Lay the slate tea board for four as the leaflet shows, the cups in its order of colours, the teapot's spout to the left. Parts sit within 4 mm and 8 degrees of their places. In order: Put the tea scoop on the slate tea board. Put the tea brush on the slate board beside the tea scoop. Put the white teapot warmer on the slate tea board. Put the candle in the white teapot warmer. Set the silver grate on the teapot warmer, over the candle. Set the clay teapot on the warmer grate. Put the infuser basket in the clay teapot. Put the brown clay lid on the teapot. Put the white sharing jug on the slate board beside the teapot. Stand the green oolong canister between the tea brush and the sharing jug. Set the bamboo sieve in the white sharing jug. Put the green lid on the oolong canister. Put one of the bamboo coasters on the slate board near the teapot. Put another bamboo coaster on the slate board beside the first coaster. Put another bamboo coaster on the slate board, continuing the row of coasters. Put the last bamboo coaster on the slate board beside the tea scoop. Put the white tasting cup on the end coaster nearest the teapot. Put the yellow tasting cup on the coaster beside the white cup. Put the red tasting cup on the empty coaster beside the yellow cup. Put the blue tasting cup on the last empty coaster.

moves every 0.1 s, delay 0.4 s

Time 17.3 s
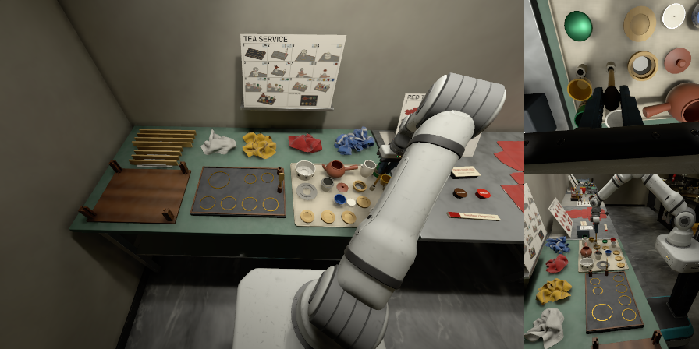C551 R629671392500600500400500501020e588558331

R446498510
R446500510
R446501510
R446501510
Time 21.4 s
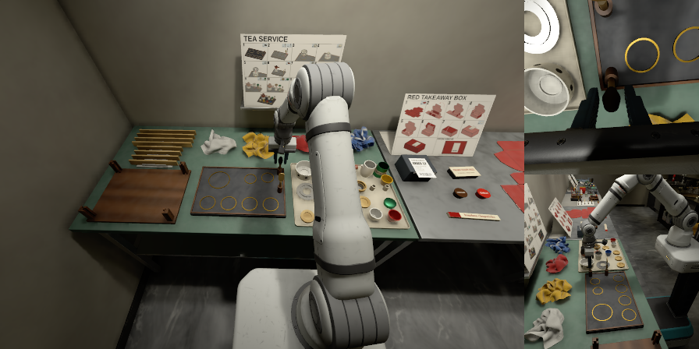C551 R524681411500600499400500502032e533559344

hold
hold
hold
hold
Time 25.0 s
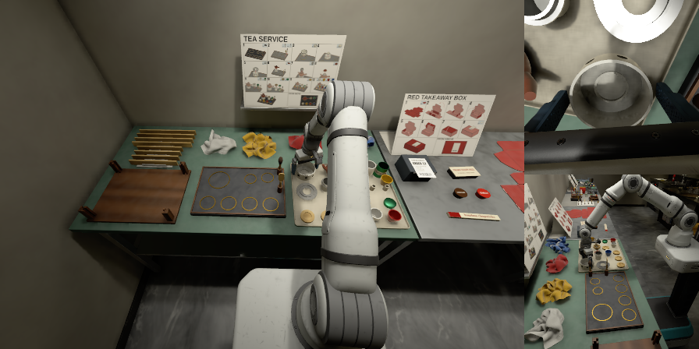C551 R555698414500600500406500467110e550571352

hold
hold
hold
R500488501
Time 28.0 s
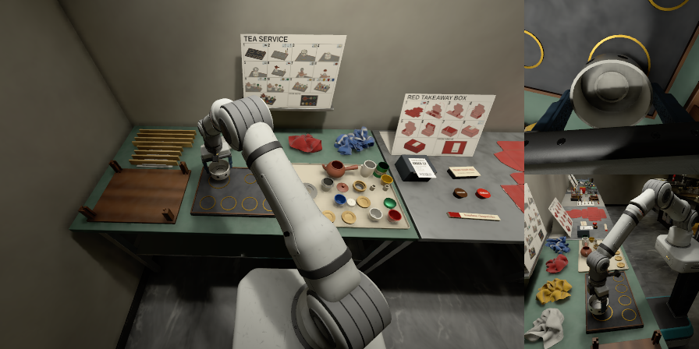C551 R456687405500600500406500467093e496575341

hold
R500500500
R500503500500501500500
R500507500
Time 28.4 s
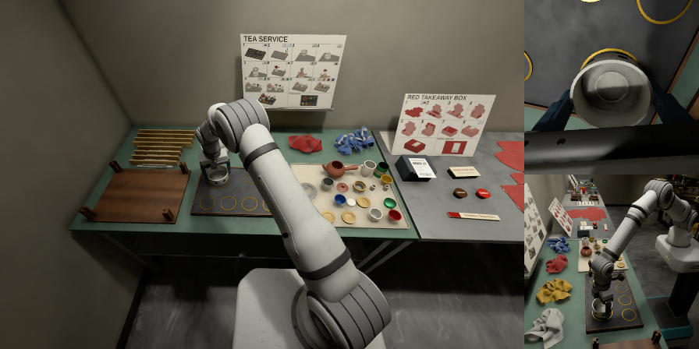C551 R454691400500600500406500467093e494575339

R500508500
R500506500
R500503500
R500501500500500500511
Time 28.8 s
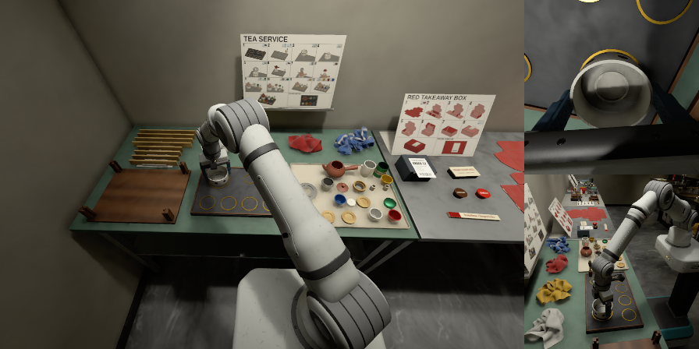C551 R454692400500600500405500467093e494576340

hold
hold
hold
hold
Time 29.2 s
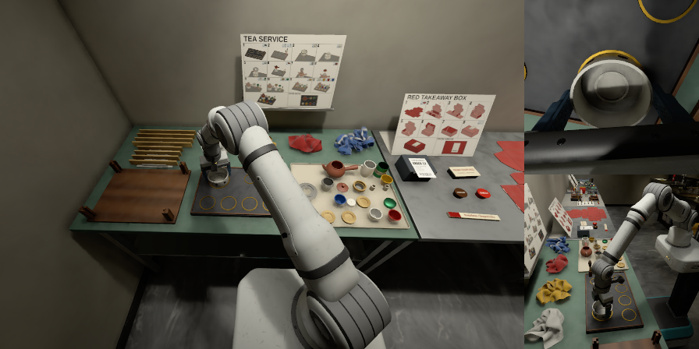C551 R454695401500600500405500468093e493577340

hold
R500486500500498500500
R501471499500496500460
R504458499500494500460
R507451498500493499460
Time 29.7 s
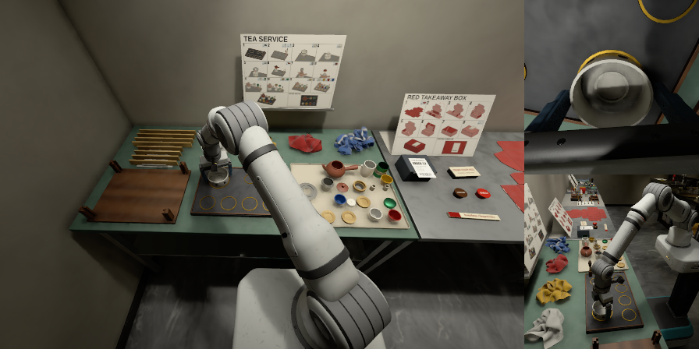C551 R454695401500600500405500468104e493578340

R512449498500493500460
R519451496500493500461
R529457494500494500500
R537464493499494500500
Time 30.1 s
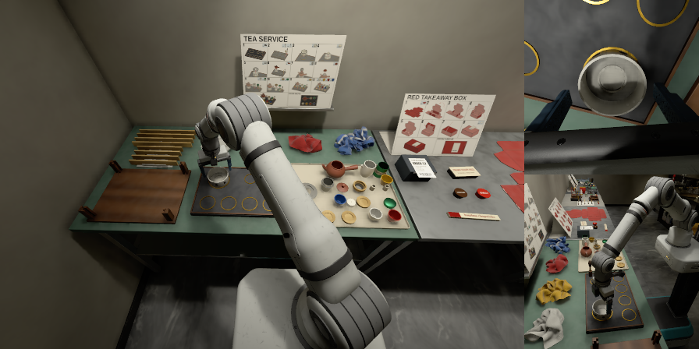C551 R454686400500600500407500464103e495570338

R545476491499493499500
R550487490500493499500
R552497489500493500500
R552503489500493500500
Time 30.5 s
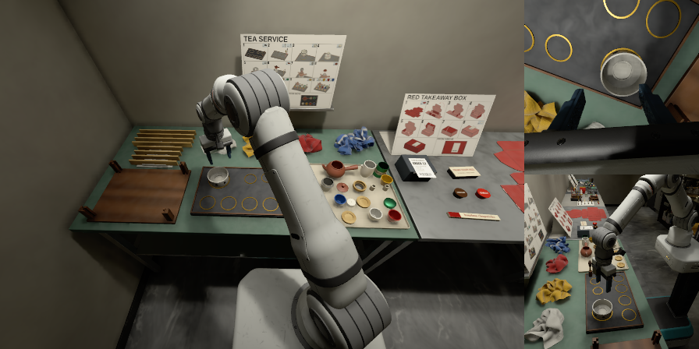C551 R461665399500600501411500454067e503555331

R552507489500493500500
R552509489500493499500
R552509489499493499500
R552509490500493500500
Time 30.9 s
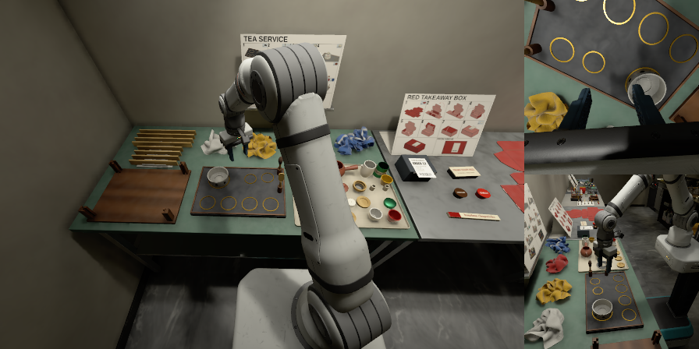C551 R484656395500600500417500444051e516544326

R552510489500493500500
R552510489500494499500
R552510489500494499500
R552510489500493500500
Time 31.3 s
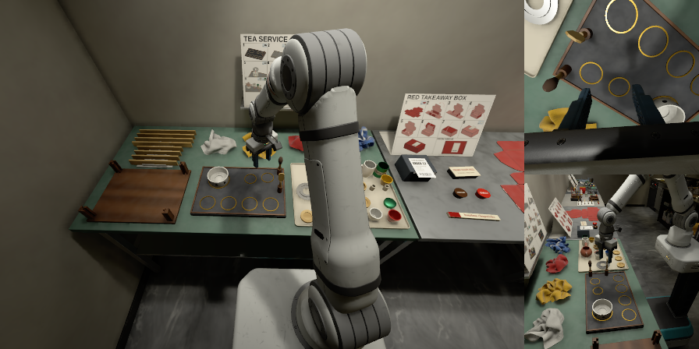C551 R507660390500600500424500435051e526540324

R552509489500493500500
R551509489500493499500
R551510490500493499500
R551510489500493499500
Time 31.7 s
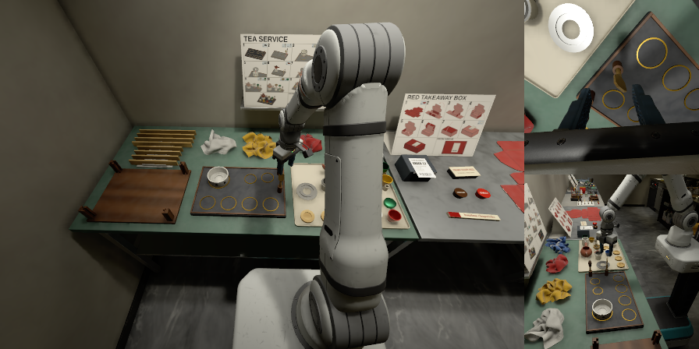C551 R527664387500600500430500429051e537538323

R552510490500493499500
R551511489500493500500
R551513490500494500500
R551515490500494499500
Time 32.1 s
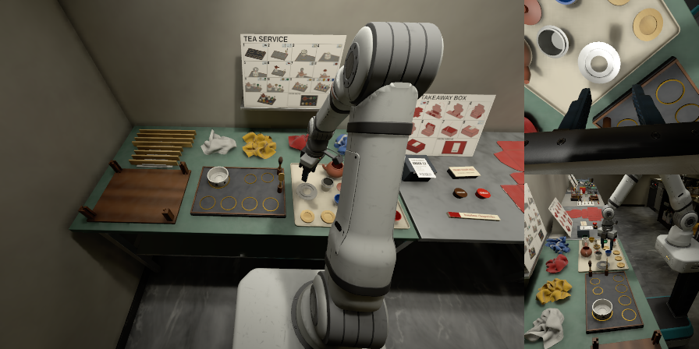C551 R550668382500600500438500421051e548538324

R549519490500493499500
R546524491500493499500
R540531492500493500500
R531536494500493500500
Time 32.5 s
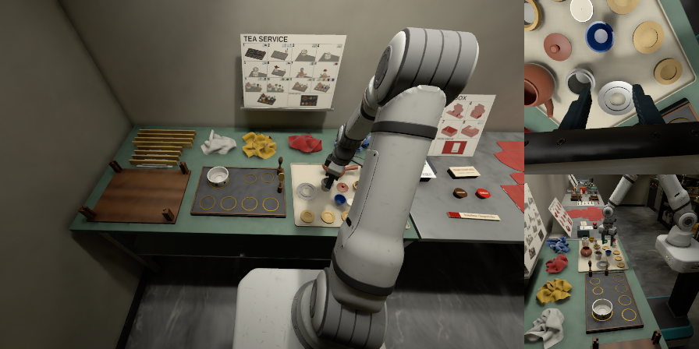C551 R575674377499600500448500415051e561540325

R519533496500493499500
R508525498500494499500
R502513499
hold
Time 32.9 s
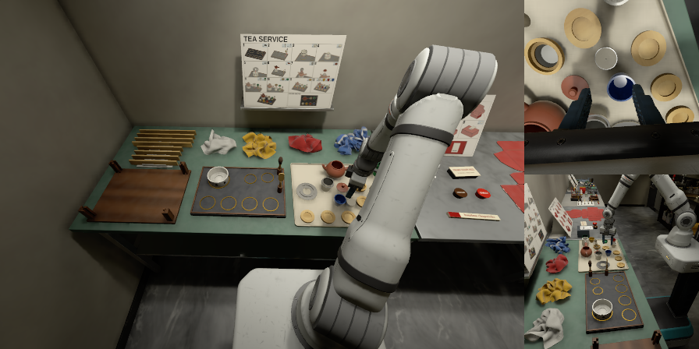C551 R596685373500600500457500410051e574548329

hold
R499499500500499500500
R500500500
R500500500
